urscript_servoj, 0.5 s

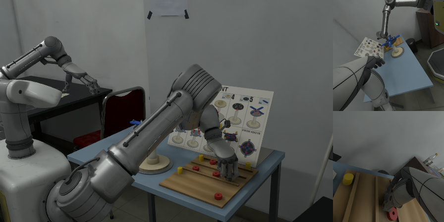R joints 121 41 -129 95 120 -89 167, 631 -260 11, -1 -3 -100, -40 -92 4, 2, tips 18 39 122, 18 66 124, 7 47 72, -11 44 63. L joints 81 99 -47 95 136 -91 -39, 509 448 235, 0 0 -100, -36 93 0, 104, tips 6 35 118, 25 -136 118, 7 -137 118, -12 -138 114. Torso joints 474. Base. Camera -252 -830 611, 68 66 -31, 68 -73 -5
servoj([2.1101, 0.7088, -2.2438, 1.6630, 2.0905, -1.5566, 2.9116]) # right
rq_move(250) # right
set_thumb([0.018, 0.039, 0.122]) # right
set_index([0.018, 0.066, 0.124]) # right
set_middle([0.007, 0.047, 0.072]) # right
set_ring([-0.011, 0.044, 0.063]) # right
servoj([1.4131, 1.7243, -0.8227, 1.6529, 2.3811, -1.5820, -0.6834]) # left
rq_move(0) # left
set_thumb([0.006, 0.035, 0.118]) # left
set_index([0.025, -0.136, 0.118]) # left
set_middle([0.007, -0.137, 0.118]) # left
set_ring([-0.012, -0.138, 0.114]) # left
set_torso([0.474])
set_base([0.000, 0.000, 0.0000])

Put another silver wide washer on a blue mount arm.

servoj([2.1352, 0.7232, -2.2303, 1.6726, 2.0951, -1.5719, 2.8888]) # right
rq_move(255) # right
set_thumb([0.018, 0.045, 0.120]) # right
set_index([0.019, 0.059, 0.121]) # right
set_middle([0.007, 0.048, 0.068]) # right
set_ring([-0.011, 0.047, 0.060]) # right
servoj([1.4131, 1.7256, -0.8223, 1.6538, 2.3818, -1.5820, -0.6835]) # left
set_thumb([0.006, 0.035, 0.117]) # left
set_base([0.000, 0.000, -0.0003])
